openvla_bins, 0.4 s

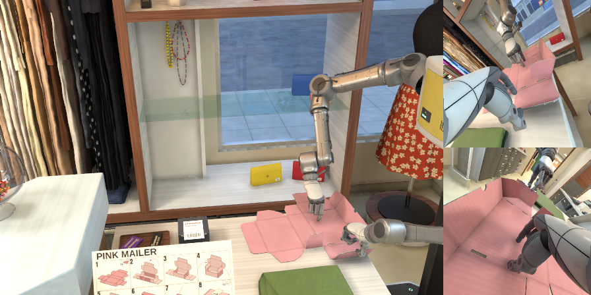R 404 287 1861, 2 90 43, 9 42 -90, 29, tips 13 19 134, 16 81 134, 7 47 78, -11 44 70. L 478 364 1590, -8 80 60, 47 56 -68, 21, tips 15 -24 122, 18 -76 123, 7 -47 80, -11 -43 71. Base. Camera 1118, -3 -89 -45

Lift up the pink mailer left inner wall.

128 128 128 128 128 128 34 128 128 128 128 128 128 128 128 128 128 128 128 126 113 148 128 160 147 30 128 127 128 128 128 128 128 128 128 128 128 128 128 128 128
